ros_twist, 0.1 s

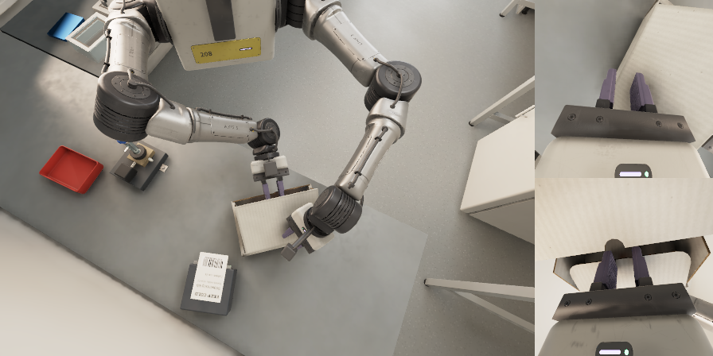R 555 64 908, 94 3 -34, -4 100 0, 26. L 677 90 928, 18 -44 -88, -93 -38 0, 25. Base. Camera 723 7 1570, -32 7 -95, 17 98 1

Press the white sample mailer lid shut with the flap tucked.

right_twist: {linear: {x: -0.024, y: -0.002, z: -0.021}, angular: {x: -0.01, y: 0.64, z: 0.01}}
right_gripper: {position: 0.026}
left_twist: {linear: {x: -0.011, y: 0.001, z: -0.026}, angular: {x: 0.00, y: 0.00, z: 0.00}}
left_gripper: {position: 0.026}
cmd_vel: {linear: {x: 0.000, y: 0.000}, angular: {z: 0.00}}
